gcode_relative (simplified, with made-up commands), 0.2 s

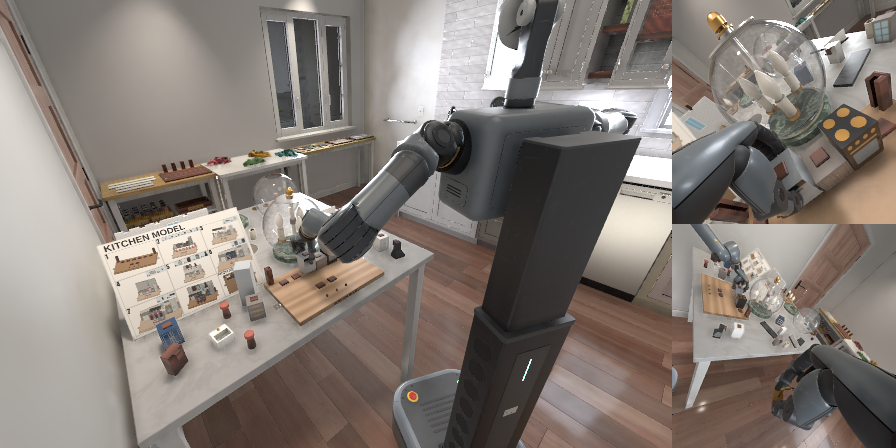R 512 -251 1205, 1 0 -100, 42 91 0, 1, tips 17 35 124, 25 60 124, 6 45 64, -14 43 56. L 364 500 944, 0 2 -100, -92 -40 -1, 44, tips 18 -14 124, 26 -75 125, 6 -75 125, -14 -43 56. Base. Camera -527 587 1524, 87 -20 -45, -25 -97 -5

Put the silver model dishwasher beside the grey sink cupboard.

T1 G91 G1 X0.0 Y0.0 Z0.0 A0.0 B0.0 C0.0 S0.1
T2 G91 G1 X-0.2 Y-0.2 Z-9.0 A0.0 B0.0 C0.0 S29.7
